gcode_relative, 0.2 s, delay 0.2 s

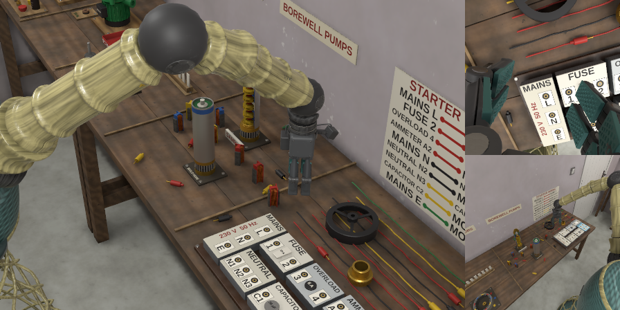R 663 -551 182, 0 0 -100, -75 -67 0, 74. Base. Camera -387 -1409 1248, 56 58 -59, 72 -70 -1

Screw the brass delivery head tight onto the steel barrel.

G91 G1 X-0.6 Y-30.9 Z-9.2 A-0.1 B-0.3 C8.1 S74.4
